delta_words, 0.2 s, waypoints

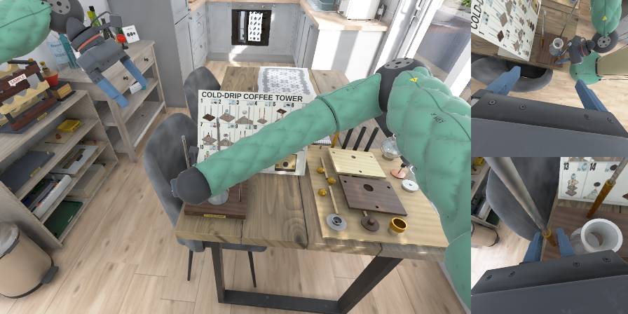R -137 544 498, -22 70 68, 95 -1 32, 30. L -264 270 566, 53 85 -6, -10 0 -100, 110. Base. Camera 648, 0 66 75, 100 0 0

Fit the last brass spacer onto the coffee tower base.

R right 2 up 6 near 6 tipaway 0 L right 0 B500500500
